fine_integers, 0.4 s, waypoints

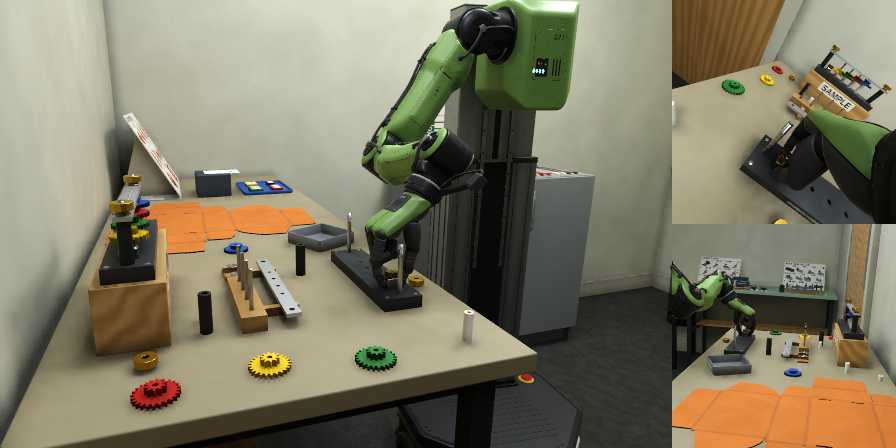R 449 -466 35, 4 -1 -100, 21 -98 2, 8, tips 15 32 124, 16 66 125, 6 45 63, -10 43 55. Base. Camera 1156 -718 312, -95 21 -24, 22 98 0
44940,-46638,3458,31091,3227,562,833,1536,3183,12360,1553,6574,12487,634,4458,6295,-1017,4295,5547,0,0,0

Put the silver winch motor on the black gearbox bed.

44985,-46591,3480,31084,3229,579,758,1534,3072,12366,1541,6691,12499,635,4462,6291,-1015,4298,5540,2,0,0
